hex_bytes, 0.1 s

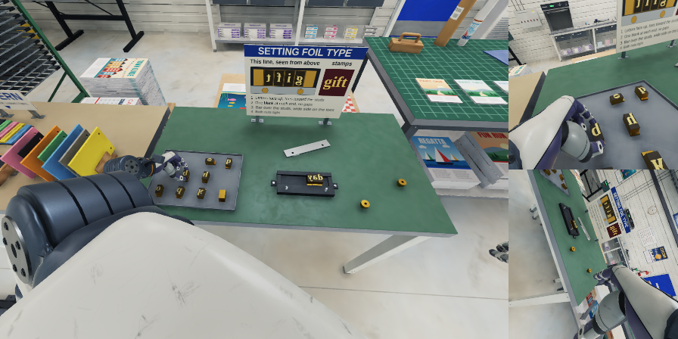R 524 441 57, 34 91 25, -41 -10 91, 96, tips 15 -12 123, 21 106 124, 4 106 125, -13 107 122, -28 104 102. L -260 621 439, 46 89 0, 0 0 -100, 17, tips 15 -23 124, 15 -67 125, 6 -43 71, -10 -40 63, -21 -40 57. Base. Head 37 54. Camera 649, 0 81 59, 100 0 0

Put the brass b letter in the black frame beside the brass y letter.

8008008008008008000008008008008008008008008008008008008008008008008468017B2800800800FA28057F47F780480E7FE8007FF7F480080080080A7F27EC800800800800800
